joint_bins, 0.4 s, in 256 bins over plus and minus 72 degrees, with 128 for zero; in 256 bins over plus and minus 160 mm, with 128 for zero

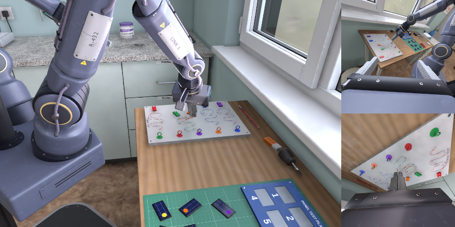R joints 49 14 19 119 -7 21 -48, 410 -364 71, 39 13 -91, -33 94 -1, 1. L joints -4 15 -8 115 54 70 73, 379 52 249, -4 -93 -38, -95 -7 29, 110. Torso joints 482. Camera -228 -743 500, 69 51 -50, 60 -80 0

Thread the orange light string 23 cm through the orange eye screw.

139 143 135 97 129 156 97 0 128 128 128 128 128 128 128 255 128
